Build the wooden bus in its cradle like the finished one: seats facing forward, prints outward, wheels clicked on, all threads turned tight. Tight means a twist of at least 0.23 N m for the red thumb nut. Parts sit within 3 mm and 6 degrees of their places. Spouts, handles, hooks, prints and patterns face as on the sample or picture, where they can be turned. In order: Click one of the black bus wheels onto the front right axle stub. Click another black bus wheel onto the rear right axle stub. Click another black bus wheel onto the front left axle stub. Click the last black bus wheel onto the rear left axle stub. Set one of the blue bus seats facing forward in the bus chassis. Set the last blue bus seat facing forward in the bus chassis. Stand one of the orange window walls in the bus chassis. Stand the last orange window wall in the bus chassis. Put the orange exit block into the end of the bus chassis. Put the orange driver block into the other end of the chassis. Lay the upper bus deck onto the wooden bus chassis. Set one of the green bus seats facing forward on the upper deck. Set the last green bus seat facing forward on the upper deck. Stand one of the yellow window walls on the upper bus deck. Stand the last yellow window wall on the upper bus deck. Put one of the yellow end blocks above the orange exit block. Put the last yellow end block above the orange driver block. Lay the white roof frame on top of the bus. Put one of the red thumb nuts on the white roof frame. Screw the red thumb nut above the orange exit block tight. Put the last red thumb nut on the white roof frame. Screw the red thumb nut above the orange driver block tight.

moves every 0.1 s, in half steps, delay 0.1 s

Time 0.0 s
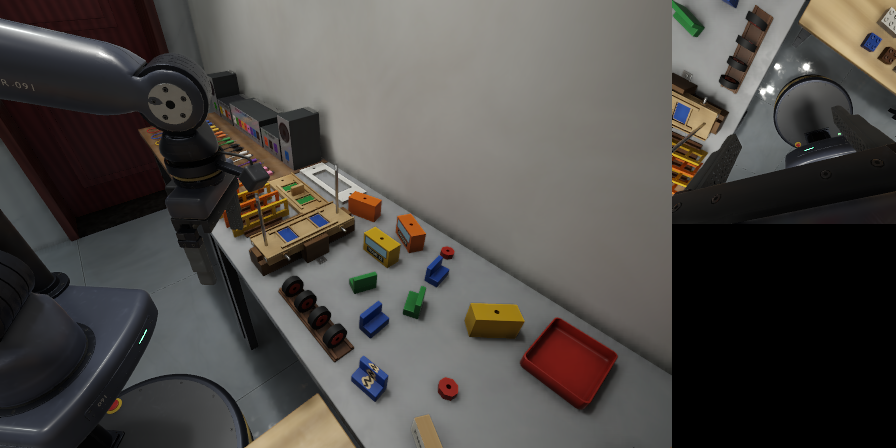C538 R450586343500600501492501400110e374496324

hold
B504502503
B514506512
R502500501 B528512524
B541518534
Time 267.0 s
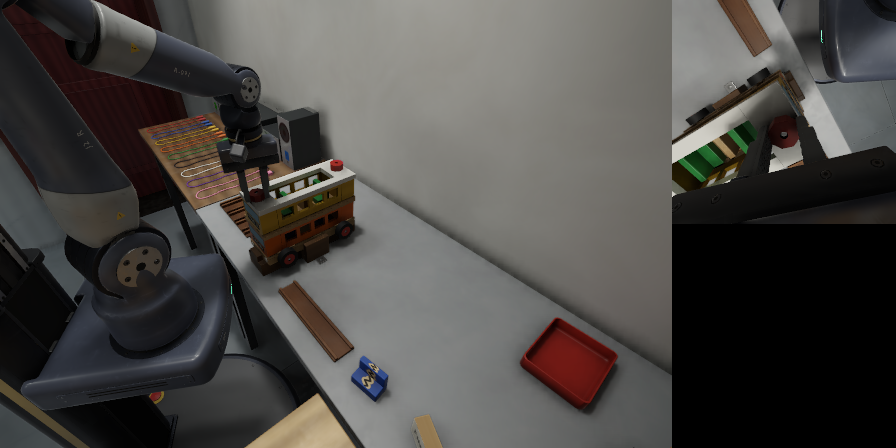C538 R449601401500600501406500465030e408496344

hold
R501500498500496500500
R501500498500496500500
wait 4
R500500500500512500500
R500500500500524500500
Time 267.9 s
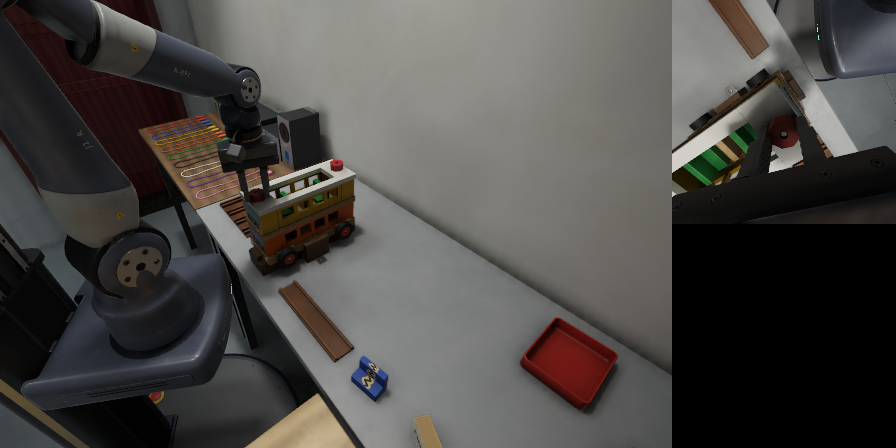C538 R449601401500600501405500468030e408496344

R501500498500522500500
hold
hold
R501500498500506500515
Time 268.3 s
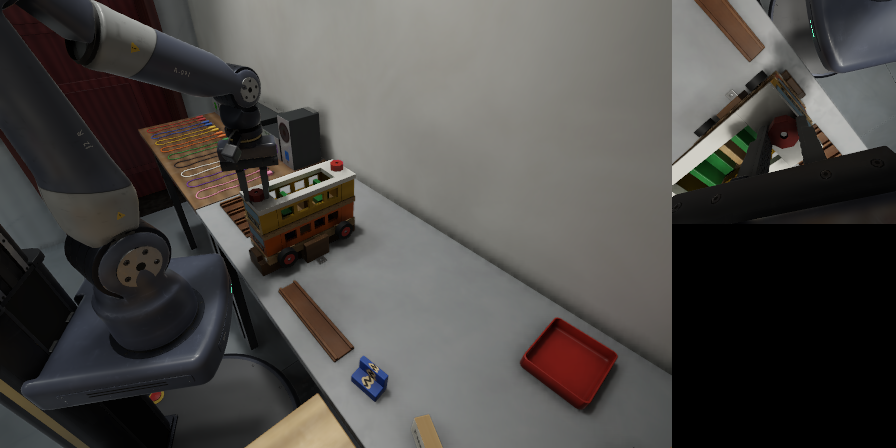C538 R449601402500600501403500477030e408496344

hold
hold
hold
R499496497
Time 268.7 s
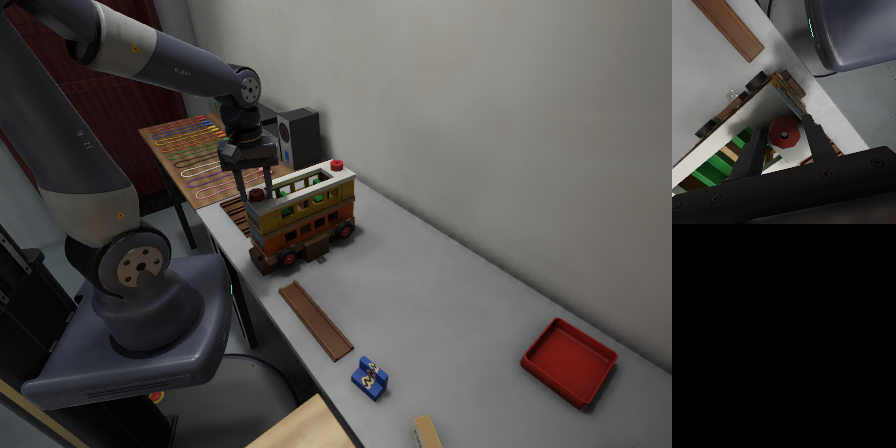C538 R449601401500600501402500479045e409496344

R499484497
R501468498
R501448498
R498434499
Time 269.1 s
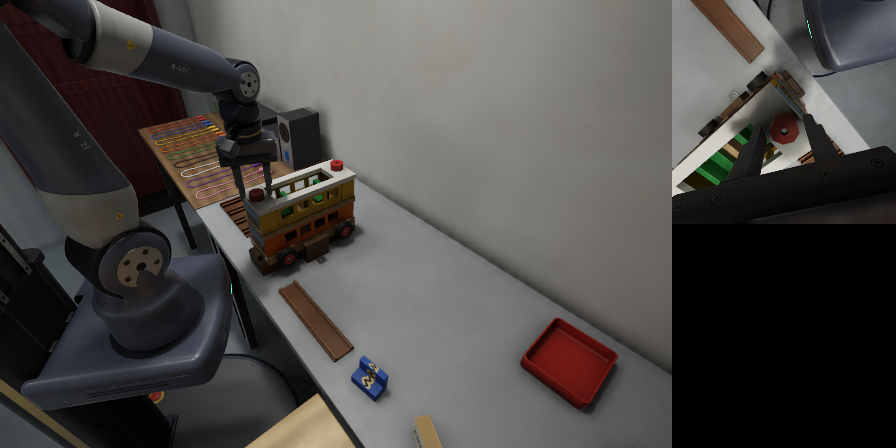C538 R449597401500600501402500479045e407496342

R498428499
R501432498
R501446498
R499464497
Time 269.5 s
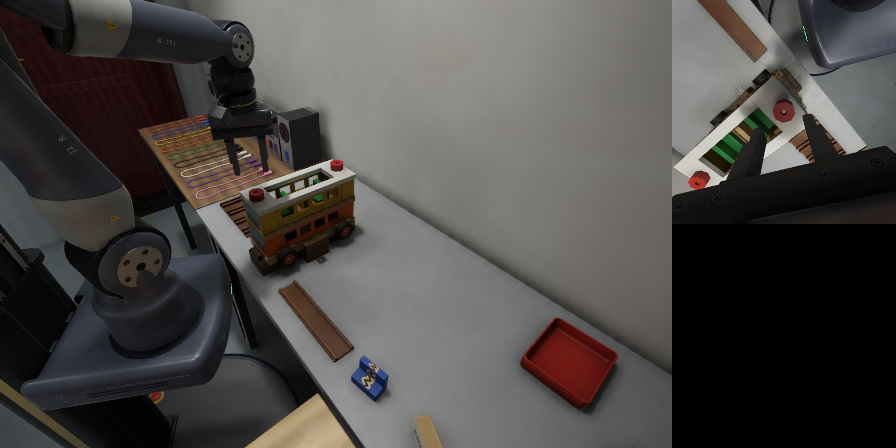C538 R449583401500600501402500479045e403497336

R500480500
R500494500
hold
hold
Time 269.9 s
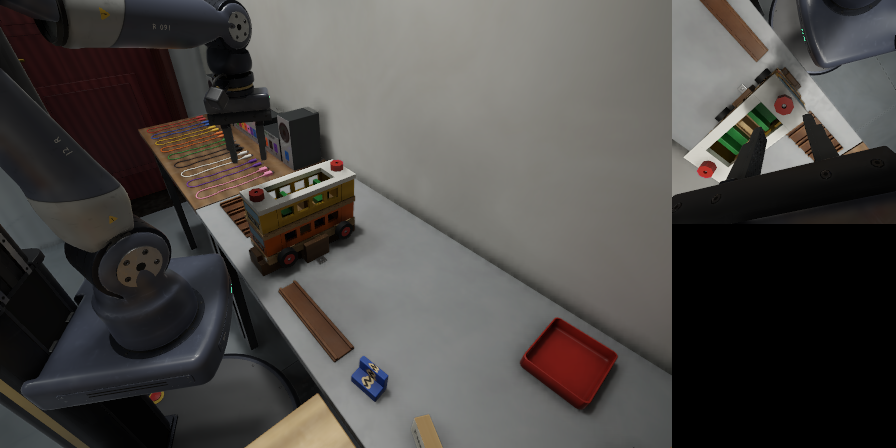C538 R449578401500600501402500479045e402497335

R501500498
hold
hold
hold
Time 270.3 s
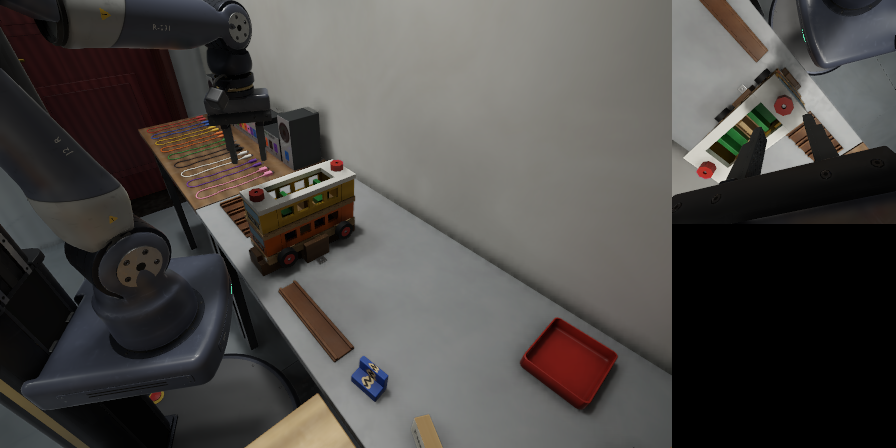C538 R449578401500600501402500479045e402497335

hold
hold
hold
hold
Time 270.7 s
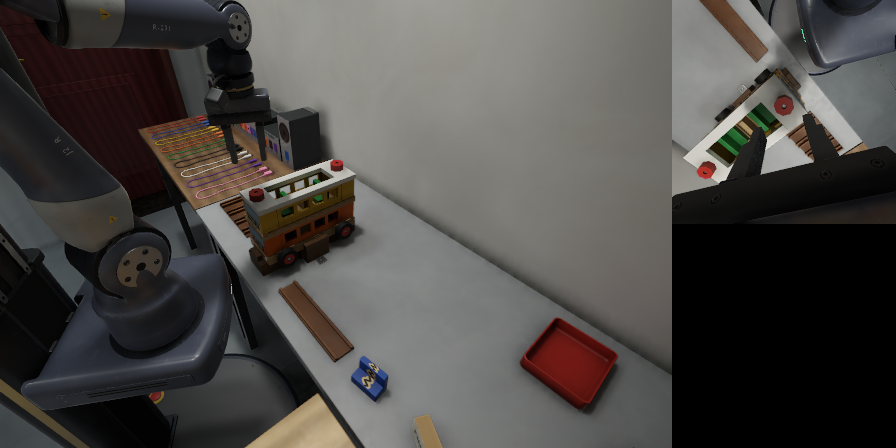C538 R449578401500600501402500479045e402497335

done
